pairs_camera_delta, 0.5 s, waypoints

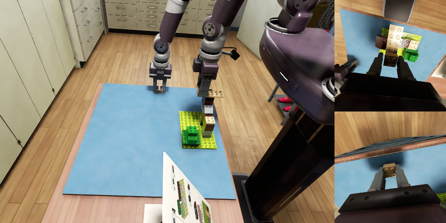R -37 -110 965, -7 72 69, 100 6 5, 30. L 126 -81 739, -7 73 68, 2 68 -73, 41. Base. Camera 1495, 7 -72 -69

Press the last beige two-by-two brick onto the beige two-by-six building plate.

R: position x=+39 y=-30 z=-67 grip=-30 | L: position x=-15 y=+2 z=-64 rotation rx=-0.1 ry=+0.1 rz=-0.1 grip=+19 | base forward=+0 left=+0 turn_left=+0.0
